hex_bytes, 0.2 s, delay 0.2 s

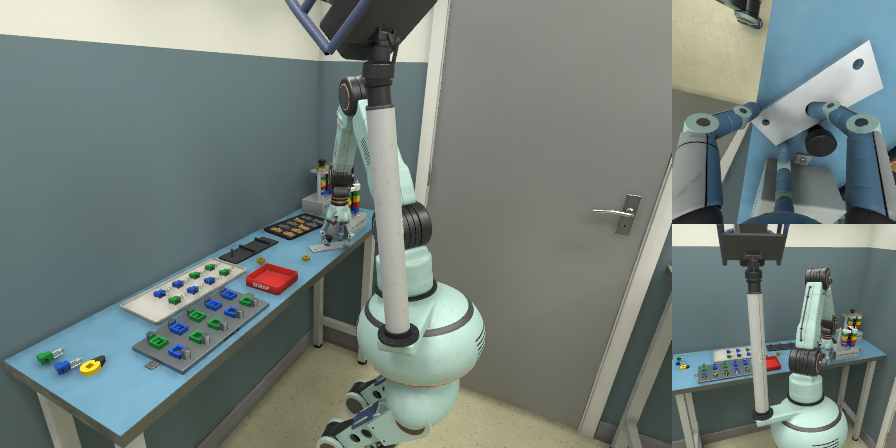R 24 579 1311, 0 100 0, -74 0 68, 62, tips 0 -39 146, 34 20 146, -33 19 146. Base. Camera 597, 1 36 93, 100 -3 0

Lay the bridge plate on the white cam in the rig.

8017F88008007FF80E8F7800800800800800800800800800800800800
